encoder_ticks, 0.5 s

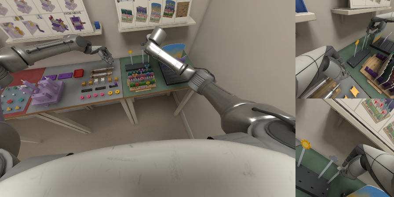R joints 53 22 -42 78 15 -65 48, 836 -91 152, 26 2 -97, 96 9 26, 3, tips 16 37 135, 17 65 136, 7 47 80, -11 44 71. L joints 69 57 -76 84 106 -37 22, 741 195 135, -25 -47 -85, -94 34 9, 3, tips 16 -36 134, 17 -65 135, 7 -47 80, -11 -43 71. Torso joints 758. Base. Camera 124 -6 620, 50 -5 -86, -11 -99 0
2648,2297,1573,2938,2214,1313,2589,3,16,37,135,17,65,136,7,47,80,-11,44,71,2837,2695,1187,3003,3257,1627,2299,3,16,-36,134,17,-65,135,7,-47,80,-11,-43,71,758,0,0,2048

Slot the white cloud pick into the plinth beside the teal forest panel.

2643,2295,1572,2935,2209,1319,2591,0,17,42,135,17,60,136,7,47,80,-11,43,70,2837,2695,1187,3003,3258,1627,2299,4,16,-37,134,17,-65,135,7,-47,80,-11,-43,71,758,0,0,2048
